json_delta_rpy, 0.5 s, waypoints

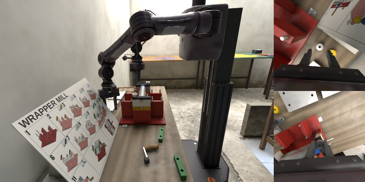R 410 55 179, 0 0 -100, -34 -94 0, 25. L 558 206 60, -5 9 -99, 87 50 0, 46. Base. Camera 338 960 440, 8 -94 -34, -100 -7 -4

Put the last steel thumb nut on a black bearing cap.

{"right": {"position": {"x": 0.0, "y": -0.4, "z": -2.6}, "grip": 0.12}, "left": {"position": {"x": -0.9, "y": 3.1, "z": -10.8}, "rotation": {"roll": 0.1, "pitch": 0.0, "yaw": 0.0}}, "base": {"forward": -0.1, "left": -0.1, "turn_left": 0.0}}
